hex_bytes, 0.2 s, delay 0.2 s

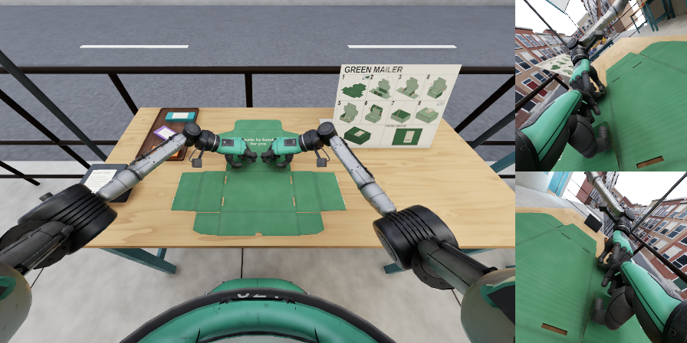R 53 530 426, -33 94 3, -94 -33 8, 13, tips 17 27 106, 18 67 108, 7 43 74, -10 40 66, -22 39 59. L -43 530 426, 34 94 4, -94 34 -8, 12, tips 17 -28 106, 17 -67 107, 6 -43 74, -10 -40 66, -21 -39 59. Base. Head 0 49. Camera 552, 0 80 60, 100 0 0

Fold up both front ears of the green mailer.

97E6A06A08DB80C804AEE8098197F58008008008008008008008008008008008009789596A17277F5802AE78047F47F1800800800800800800800800800800800800800800800800800
